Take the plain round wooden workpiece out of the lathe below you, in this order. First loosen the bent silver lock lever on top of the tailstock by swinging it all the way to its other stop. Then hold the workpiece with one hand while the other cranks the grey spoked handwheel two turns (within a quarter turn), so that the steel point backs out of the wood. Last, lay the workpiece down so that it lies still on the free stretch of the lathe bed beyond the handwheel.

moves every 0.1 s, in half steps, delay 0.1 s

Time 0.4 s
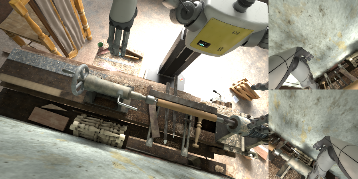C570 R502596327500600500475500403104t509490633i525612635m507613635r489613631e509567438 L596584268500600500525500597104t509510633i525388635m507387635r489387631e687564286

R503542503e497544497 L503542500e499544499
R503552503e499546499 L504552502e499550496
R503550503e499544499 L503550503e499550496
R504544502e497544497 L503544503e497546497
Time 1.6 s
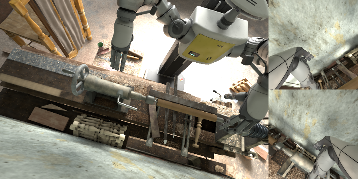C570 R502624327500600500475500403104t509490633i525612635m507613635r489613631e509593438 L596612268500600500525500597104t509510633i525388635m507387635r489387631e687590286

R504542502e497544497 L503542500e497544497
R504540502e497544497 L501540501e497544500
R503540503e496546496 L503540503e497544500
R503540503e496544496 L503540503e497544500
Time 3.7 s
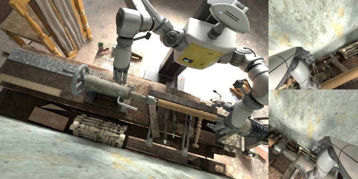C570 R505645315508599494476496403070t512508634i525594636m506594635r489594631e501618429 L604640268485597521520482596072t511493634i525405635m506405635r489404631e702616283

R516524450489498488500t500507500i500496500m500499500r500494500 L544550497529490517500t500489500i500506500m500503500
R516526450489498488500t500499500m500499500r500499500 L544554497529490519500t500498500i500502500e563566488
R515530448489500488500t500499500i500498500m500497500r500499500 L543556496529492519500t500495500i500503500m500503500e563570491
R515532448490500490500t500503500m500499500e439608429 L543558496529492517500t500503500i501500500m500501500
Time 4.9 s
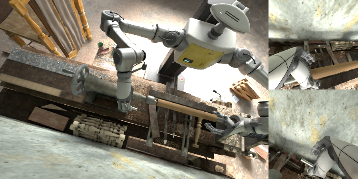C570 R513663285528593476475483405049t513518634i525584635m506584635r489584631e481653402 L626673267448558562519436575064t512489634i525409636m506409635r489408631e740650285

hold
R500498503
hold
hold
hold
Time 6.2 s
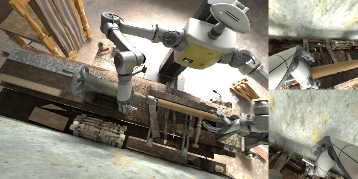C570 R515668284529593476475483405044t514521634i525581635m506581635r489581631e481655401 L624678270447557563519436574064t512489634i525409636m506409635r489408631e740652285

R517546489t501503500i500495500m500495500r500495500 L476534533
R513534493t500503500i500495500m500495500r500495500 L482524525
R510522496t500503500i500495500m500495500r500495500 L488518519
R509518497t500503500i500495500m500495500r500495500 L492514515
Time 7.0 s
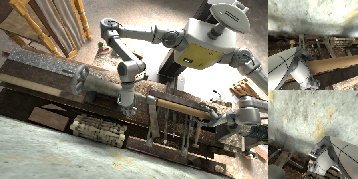C570 R518680280529593476475483405023t515529634i525568635m506568635r489568631e480663398 L618687278447557563519436574064t512489634i525409636m506409635r489408631e737657283

Ri500495500m500495500r500495500
Rt501504501i500495500m500495500r500495500
Rt501504501i500494500m500495500r500495500
R501498501t501505500i500494500m500495500r500494500
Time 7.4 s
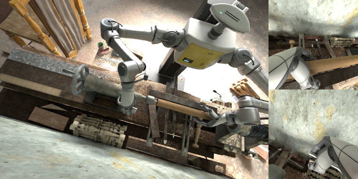C570 R518680280529593476475483405013t516533634i525561636m506561636r489562632e480663398 L617687278447557563519436574064t512489634i525409636m506409635r489408631e737657283

Rt501506500i500494500m500495500r500495500
Rt501506500i500499500m500496500
R503494503499498499500t501505500i499499499 L503498503
R503488506497498497500t501506500
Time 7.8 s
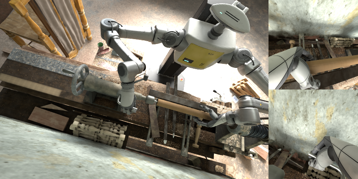C570 R518680280529593476475483405001t517540635i525559637m506556636r489556632e480663397 L617687278447557563519436574064t512489634i525409636m506409635r489408631e737657283

R503478509496498493500t501506500i500499499
R501472510493498490500t501506498i499493498m500498499r500496500
R498464513493498487500t501515493i498485495m500495497
R495454518491496484500t503526487i496477491m500492496
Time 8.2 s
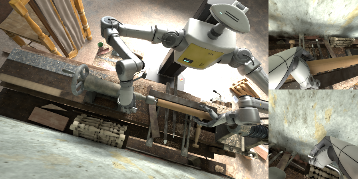C570 R518676281536589474475482405000t517544634i526563637m506555635r489553632e480661401 L617687278447557563519436574064t512489634i525409636m506409635r489408631e737657283

R488444522489496483500t503528486i495475489m499491495
R481444523491496481500t503528486r500495497 L504496504500500500500
R474448525491496481500t503527487r500493497
R465452524489496483500t503525488r500492496
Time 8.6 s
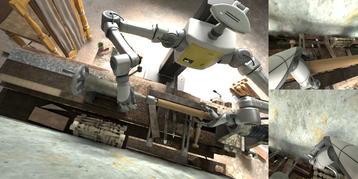C570 R517668284547583470476480405000t518546633i524560636m506554635r489554633e481658406 L618687278447557563519436574064t512489634i525409636m506409635r489408631e737657283

R458458523489496483500t503526487i497479491r500492496
R453462522491496481500t503525488
R447468525492498483500t503525487i495482492
R450474525492496486500t503526487i491485493
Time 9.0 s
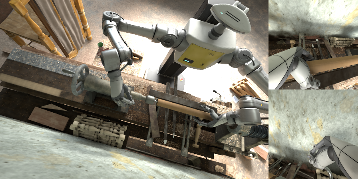C570 R512661287560573467476477406000t518546633i530555635m506553634r488557634e481662410 L618687278447557563519436574064t512489634i525409636m506409635r489408631e737657283

R451482521492496488500t503526488i492486494
R453490517493498487500t502524488i495484493
R457494516496500490500t502524488
R463498513497500494500t502524488
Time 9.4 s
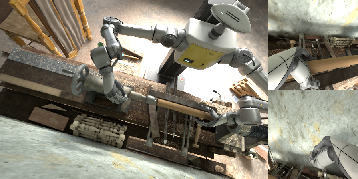C570 R505657290568565465476474406000t518548632i524556635m506553635r488560635e480671411 L618687278447557563519436574064t512489634i525409636m506409635r489408631e737657283

R469500510499500496500t502524488i497483492
R473500509t502524488 L496498504
R480502508501502499500t502524488e500494503
R481502506t502524488
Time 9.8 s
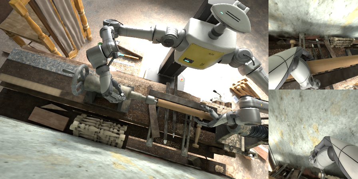C570 R503657290570562465477473407000t518548632i524556635m506553635r487560635e480675410 L618687278447557563519436574064t512489634i525409636m506409635r489408631e737657283

Rt502524488
Rt502524488
Rt502524488
Rt502524488
Rt502524488 L494498503
Rt502524488 L491498505
Rt502524488 L491498505
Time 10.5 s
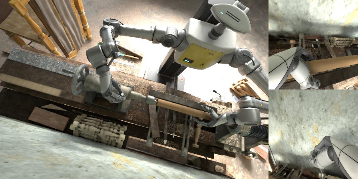C570 R503657290570562465477473407000t518548632i524556635m506553635r487560635e480674410 L618687278447557563519436574064t512489634i525409636m506409635r489408631e737657282

Rt502524488 L493498504
Rt502524488
Rt502524488
R483500508t502520491i498486494m500494496r501491496 Lt500498500i500501500m500501500r500501500
R494490505504504504500t501508497i500495498m500498499r501496498 Lt501495500i500505500m500505500r500505500
R508474506507504510500t500499500i500501500m499500500r500499500 L497500503t501492500i500508500m500508500r500508500
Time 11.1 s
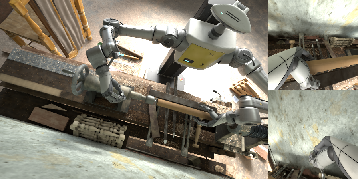C570 R503657290570562465476473407000t518548632i524556635m506554635r488561635e480674410 L618687278447557563519436574064t512489634i525409636m506409635r489408631e736657282

R512438513504504510500m500501500r499500500 L499498501t502490500i500510500m500510500r500510500
R510406526504504507500i499501500r500500499 Lt502490500i500510500m500511500r500511500
R489402541507504510500t500500499m500499499r500500499 Lt502490500i500510500m500511500r500511500
R464414553509504516500t500498500i500502500m500497497r501501499 Lt501491500i500506500m500505500r500505500
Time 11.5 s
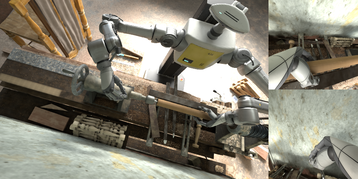C570 R504647292566567465476475406000t518545633i524558636m506560638r487564636e480664411 L616687278447557563519436574041t514478634i525421636m506421635r489420631e736657282

R454438551511504517500t499493500i500507500m500504497r501505499 L500500503t500498500i500506500m500505500r500505500
R459458538509504516500t498488502i501510500m500511500r501508499 Lt500498501i500501500r500504500
R477478522507502510500t498486502i501511500m500513501r501508499 Lt500499500i500503499m500501500r500505500
R494490511t498486501i501511500m500513501r500507498 Lt500492498i500506498m500501499r500504500
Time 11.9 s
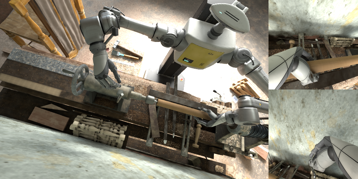C570 R495634301557575468475478406009t517539633i524565636m506563635r488568634e482654412 L617687278447557563519436574028t515471634i525426636m506429636r489428631e736657282

Rt498488500i500510500m501511500r500507498 L504496502t501487496i499509498m500502499
Ri500507500r500507498 Lt500495498i500505499m500501499
R504498502t500497500 Lt500495499i499506499
Rr500502500 Lt500495499i499508498
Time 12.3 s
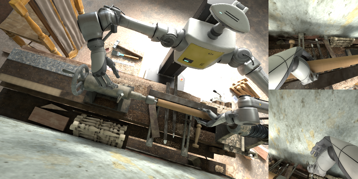C570 R494633303556577469476479405038t514523634i524578636m507577635r489577631e482653412 L617687279447557563519436574023t516467633i525427636m506430634r489432631e736657282

Ri500502500 Lt500493498m500501500
Rt499494502i499509502m499493496r500495498 Lt500491498i500510498m500503500r500501500
Rt497482502i496521502m499476479r499477486 Lt500491498r500502500
Rt496477500i495524500m500470458r500465463 Lt500491498r500502500
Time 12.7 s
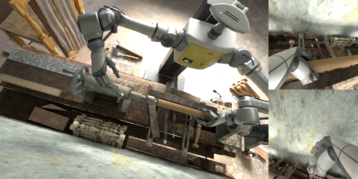C570 R494633302556577469476479405042t514521635i524582636m506576634r489578631e482653412 L617687279447557563519436574022t516467633i525427636m506431634r489432631e736657282

Rt496476497i494520497m500480459r501472453 Lt500490498i499511498m500502500r500503500
Rt498484497i496513497m501494471r501491463 Lt500490498i499511497
Ri497506498m501499489r501502481 Lt500490498
Rm501500494r501501491 Lt500490497
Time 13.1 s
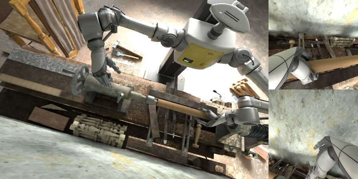C570 R494633302556577469476479405071t509491633i517612635m506547584r489543578e482653412 L617687279447557563519436574021t516467634i525427636m506434634r489436631e736657282

Rr500499495 Lt500490497
R494500505500500503500t501505501i500497501m500501498r500499497 Lt500493498i499509498m500499500
R477502513503500506500t501509501i500494501 Lt500496499i499508498m500498500
R454506524503498509500t502511500i500491500 Lt499498499i499507498
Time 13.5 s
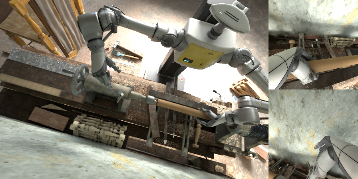C570 R494633303555577469476479405070t509492633i516609635m507547581r489543572e482653412 L617687279447557563519436574021t516467634i525427636m506434634r489436631e736657282

R434510535505498512500t502510500i500490500e501500504 Lt499499500i500506499m500498501
R421514541505498514500t502510500i500491499e501494504 Lt499499500i500505499
R416512542507496516500t502510500i500491500e503488500 Lt500499500
R415512544507496516500t502510500i500490500e502484496 Lt500499500
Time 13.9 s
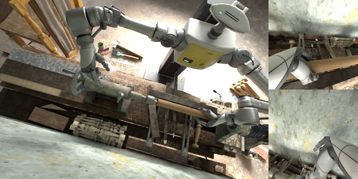C570 R480636309550582471478480404050t511505634i516596636m507547580r489543571e482654413 L617687278447557563519436574024t515469634i525427636m506432635r489436631e736657282

R415512544508496517500t502510500i500490500 Li500505499m500499500
R415514544508498517500t502510500i500489500 Li500504499
R415514544508498517500t502509500i500495500 Lt500499500
R414514542505496517500t501505500i500495500
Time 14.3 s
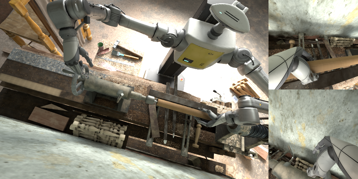C570 R461639317541588477483482403031t513518634i516583636m507547580r489543571e482651412 L617687278447557563519436574025t515469634i525427636m506431635r489436631e736657282

R414514542505496517500t500500501i500496500
R414522539508496517500t500497500i500499500
R417532531511496517500t500504499i500494499m500500499r500500499
R433550513511496515500t501502500i500499500m500499500r499500500 Lt500500499
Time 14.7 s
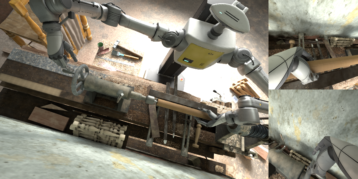C570 R442643326532593481488484402025t514522634i517579636m507547580r489543571e483647407 L617687278447557563519436574025t515469634i525426636m506431635r489436631e736657282

R462570494511496512500m500499500r500500501
R485576487510496507500m500500501r500500501
R499562490 Lt500497500i499505499
R506544495 Lt501493499i499507498m500502499
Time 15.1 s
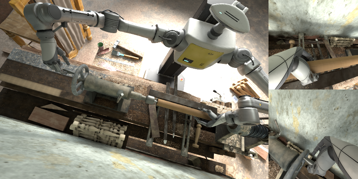C570 R431657326526596489492490401022t514524634i517577636m507547580r489543572e481652400 L617687278447557563519436574025t515470634i525427636m506431635r489436631e736657282

R510530499 Lt501492498i499508498
R508520500 Lt500495499m500501500
R507514499 L503498500t500497499i500507498
R506510500 Li500507499
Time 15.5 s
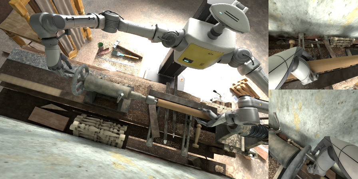C570 R432665325525596489492491401023t514524634i517578636m507547581r489543572e481655404 L617687279447557563519436574022t516468634i525427636m506432634r489436631e737657282

Lt500498500i500506499
Lt500497500
Lm500499500
Lt500498500i499505499
Rt501504500i500497500 Lt500499500
Rt501506500i500495500 Li500504499
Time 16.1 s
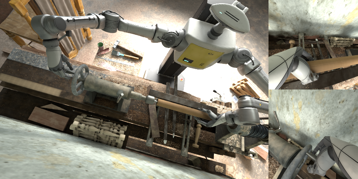C570 R432666324525596489492491401023t514524634i517578636m507547580r489543572e481656405 L617687278447557563519436574024t515469634i525427636m506431635r489436631e736657282

R504500502i500494500 Lt500499500
Rt501505500i500494500
R504502502t501504500i500494500
Rt501504500i500494500 Lt500500499
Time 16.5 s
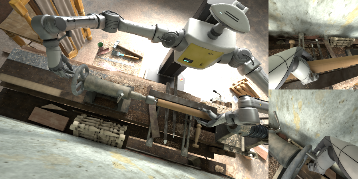C570 R432666324525596489492491401013t515530634i517571636m507547580r489543572e481656405 L617687278447557563519436574025t515470635i525427636m506431635r489436631e736657282

R504502502t501504500i500494500
R504504502t501504500i501494500m500500501
R504506502t501504500i501494500e501500501 Lt500498500
R504508502t501504500i501494500 Lt501494499i499507498m500501500
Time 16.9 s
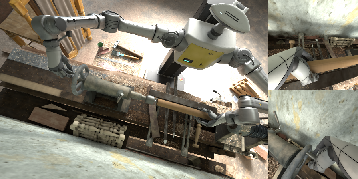C570 R432667324525596489492491401004t516535634i517564636m507547579r489543572e481656405 L617687278447557563519436574025t515470634i525427636m506431635r489436631e736657282

R505508509t501504500i500495500 Lt501493499
R508508517500500500500t500501500i500497499 Lt500495499
R512512530t501510496i502486494m500500501r500500498e504500537
R515518546t502522491i505474488m500500499r500500497e504518548 Lt500497500i500506499
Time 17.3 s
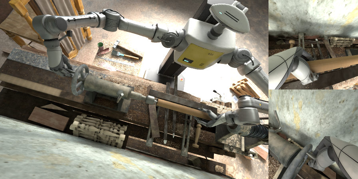C570 R433667325525596489492491401001t516537635i517562637m507547577r489543572e481654408 L617687278447557563519436574023t515468634i525427636m506432635r489436631e736657282

R519530559t503530486i506470484m500500497r500500497e502544555 Lt500498500i500505499m500499500
R522550570t503528487i505473486m500500497r500500497e502572561 Lt500499500
R522568570t503528488i505476488m500501498r500501497e505584561
R518588557t502526489m499501499r500501497 Lt500499500i499504499
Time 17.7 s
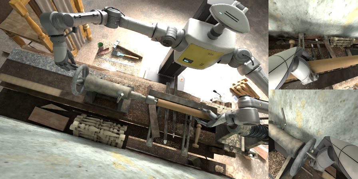C570 R436673336524596489492490401000t517542633i519554633m508547570r489544566e482663419 L617687278447557563519436574024t515469634i525427636m506431635r489436631e736657282

R513602534t502526488r500501497
R505610506t503527488r500501498 Lt500500499
R498604477t502527488m500500502 Li500504499
R489592450t502528488i504479489r500501499
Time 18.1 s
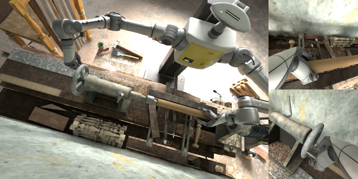C570 R438692343524596489491490401000t517541633i519552633m507549565r489545561e484679428 L617687279447557563519436574025t515469634i524427636m506431635r489436631e736657282

R483574426t503528488 Lt500497500i500506499
R478548406t503530486i504481490 Lt501493499i500508498m500502500
R475514397t503529487i503483491 L503498500t501491499i499509498
R475480394t503530486 Lt500494499i499508498
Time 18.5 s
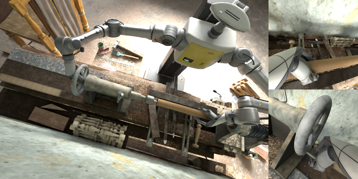C570 R434709330525596489492491401000t517540633i519551633m507549565r489546560e483685418 L617687279447557563519436574023t515469634i525427636m506431635r489436631e736657282

R478446403t503529487 Lt500497500i499507499m500499500
R483422417t503528488i504480490m500500501 Lt500499500i500506499
R488398440t503528487i504479489 Li500505499
R496382466t503527488i504478489 Lt500499499m500499500
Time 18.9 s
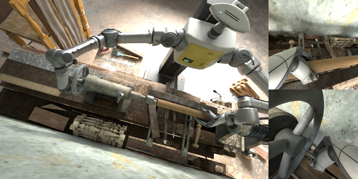C570 R429704309526596489492491401000t517541633i519553634m507549567r489546560e480679394 L617688278447557563519436574023t515469634i525427636m506432635r489436631e737657282

R503378494t503527487
R510380526t503526488i505476487e500432492 Lt500499500i500504499
R516392556t503525488
R523412580t502524489i505474487 Lt500498500
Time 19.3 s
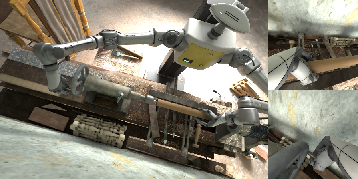C570 R428682305525596489492491401000t518544632i518556634m507549566r489546560e480666385 L617688278447557563519436574025t515470634i525428636m506431635r489436631e737657282

R524440593t502524489i505476488
R524470593t502524489 L501496501t500499500
R524490590t502525489
R524508581t502524489 Li499505499
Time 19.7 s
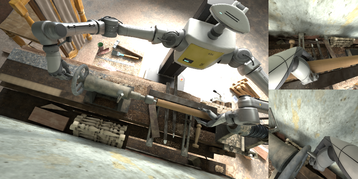C570 R432669321524596489492490401000t518544632i518555634m507549565r489546560e480660402 L617688279447557563519436574025t515470634i525426636m506431635r489436631e736657282

R523524574t502525489
R522536570t502525488
R520560563t502525489 Li500505499
R518584557t502525489
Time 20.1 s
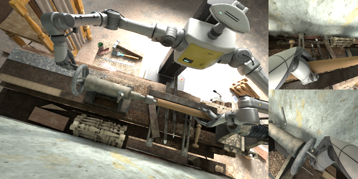C570 R436673336524596488491490401000t518543632i518555634m507549565r489546560e482666419 L617688278447557563519436574026t515470635i525425637m506431635r489436631e736657282

R513600534t502526488 Lt500499499
R504608507t502526488
R497602476t502526488e502542490
R489592450t502527488e495526469 Lt501497499i500507498
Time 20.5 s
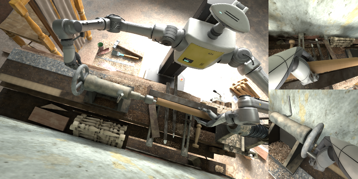C570 R438692343524596488491490401000t517542633i518553633m507549564r489546560e484683426 L617687279447557563519436574028t515471634i525424637m506431635r489436631e736657282

R483572426t503528487i504481490e486510442 Lt501494499i499509498m500501500
R478548406t503529486 Lt501493499i499510498
R475512397t503529487i504482491 L503496500t501491498i499511497m500502499
R475482394t503529487 Li499511498
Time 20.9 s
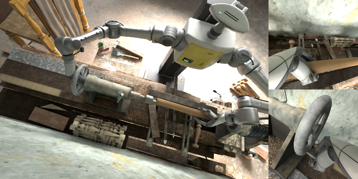C570 R434709330525596489492491401000t517541633i519552633m507549565r489546560e483687417 L617688279447557563519436574026t515470634i525424637m506431635r489436631e736657282

R478446403t503528487 Lt501493499i499510498m500501500
R483422417t503529487i504480490 Lt501494499
R489398442t503529487i504479489
R496382466t502527488 Lt501496499i500509498m500499500
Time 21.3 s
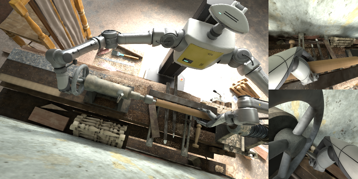C570 R429704309526596489492491401000t517541633i518553634m507549567r489546560e480681393 L616688278447557563518436574026t515470634i525424637m506432635r489436631e736657282

R503378497t502527487 Lt501497499
R510380526t502526488i504476488 Li500508498
R516394556t502525488 L506496503
R523410577t502524489i505474487 Lt501494499i499509498m500501500
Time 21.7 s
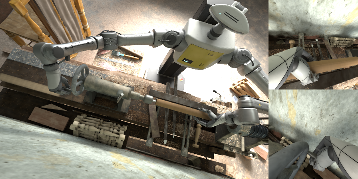C570 R428682305525596489492491401000t518544632i519556634m507549566r489546560e480668384 L617688278447557563519436574027t515471634i525425636m506431635r489436631e737657282

R524438584t502524489 Lt501493499i499510498
R521464579t502524489 Lt501492499
R516482559t502525488i505476488e501490554 Lt501494499
R513488540t502525489 L503496500t501495499i499510498
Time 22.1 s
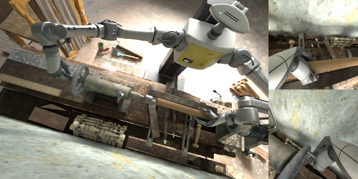C570 R432669320524596489492490401000t518543632i518555634m507549565r489546560e480664398 L617688279447557563519436574026t515470634i525424636m506432635r489436631e737657282

R509492524t502525489 Lt501497499i499509498
Rt502525488 Lt501498499i499508498
Rt502525488 Lm500499500
Rt502525488 Lt501496500
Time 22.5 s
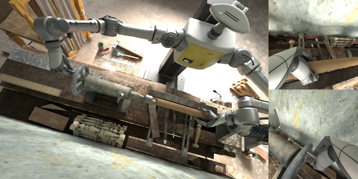C570 R433669324525596489491491401000t518543632i518555634m507549566r489546560e480663403 L617688278447557563519436574027t515471634i525424636m506432635r489436631e737657282

Rt501522491i504479490 Lt501493499i499510498m500501500
Rt500509497i501491497m500500501 Lt502491499i499511498
R505492509t500499500i500499500 Lt501493499i499510498
Ri500500499 Lt501495499i499509498
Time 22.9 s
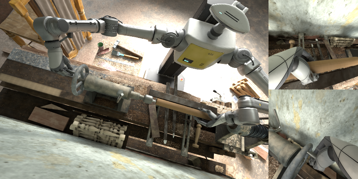C570 R433669324525596489492491401000t517543632i518556635m507549566r489546560e480663403 L617688278447557563519436574026t515470634i525424636m506432635r489436631e737657282

Ri500499499 Lt501497499m500499500
Rt500500499i500499499m500500499 Lt501498499i500508498
Rt500498500i500501500
Rt499493501i499507500m500500502r500499502 Lt501498500
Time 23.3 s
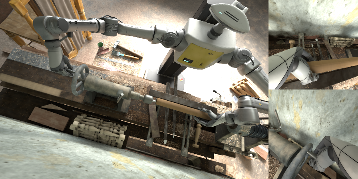C570 R433668325525596489492491401000t517541632i518558635m507549567r489546560e480663403 L617688279447557563519436574027t515470634i525424636m506431635r489436631e737657282

Rt498487501i499514500m500499505r500499506 Lt501496499i499508498
Rt498486501i499517500m500498509r500497507 Lt501494499i499509498m500501499
Rt498486501i499514501m500499504r500498507
Rm500498506r500499505
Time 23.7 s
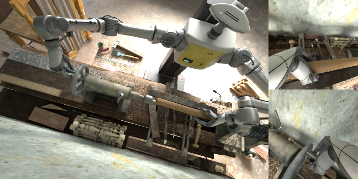C570 R433668325525596489492491401014t515529633i517572635m507548571r489544566e480663403 L617688279447557563519436574027t515470634i525424636m506431635r489436631e737657282

Rm499498507 Lt501494499i499510498
Rt500499500i500501500m499499507r500500502
Rm499501506r500500502
Rm500501507r500500501
